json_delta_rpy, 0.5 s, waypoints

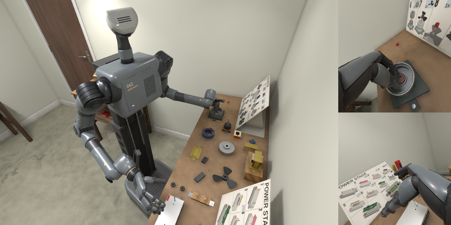R 464 -238 210, 77 50 -39, 61 -76 22, 96, tips 17 -13 122, 29 106 123, 6 107 125, -18 107 121. L 261 569 49, 10 1 -99, 29 -96 2, 0, tips 16 -42 121, 24 -52 122, 6 -44 72, -13 -40 64. Base. Camera 746 -434 897, -56 55 -62, 74 67 -7

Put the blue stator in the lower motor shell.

{"right": {"position": {"x": -1.0, "y": -2.6, "z": 0.7}, "rotation": {"roll": 0.1, "pitch": -0.1, "yaw": 0.0}, "index": {"index_x": 0.0, "index_y": -0.1, "index_z": 0.0}, "ring": {"ring_x": 0.0, "ring_y": -0.1, "ring_z": 0.0}}, "left": {"position": {"x": -16.2, "y": -2.4, "z": 55.5}, "rotation": {"roll": 0.3, "pitch": 0.1, "yaw": 0.0}, "grip": 0.06, "thumb": {"thumb_x": 1.2, "thumb_y": 10.7, "thumb_z": 1.7}, "index": {"index_x": 0.8, "index_y": -10.0, "index_z": 2.5}, "middle": {"middle_x": 0.0, "middle_y": -0.2, "middle_z": 2.5}, "ring": {"ring_x": 0.0, "ring_y": -0.1, "ring_z": 3.5}}}
